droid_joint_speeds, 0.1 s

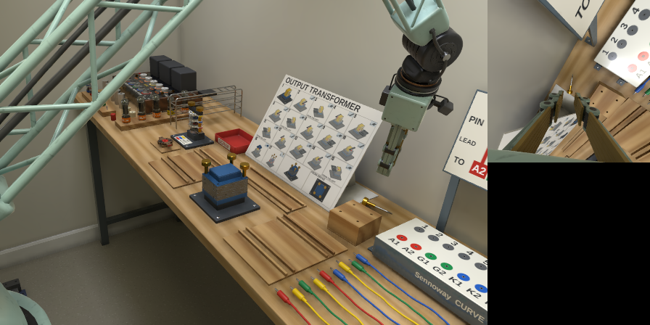R joints 1 44 88 25 39 46, 969 80 170, 22 26 -94, -87 -38 -31, 31. Torso joints 149. Camera 104 -513 639, 52 73 -45, 83 -56 5

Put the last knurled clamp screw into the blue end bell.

[-0.09, 0.24, 0.06, 0.27, -0.30, -0.16, 0.83, 0.000]
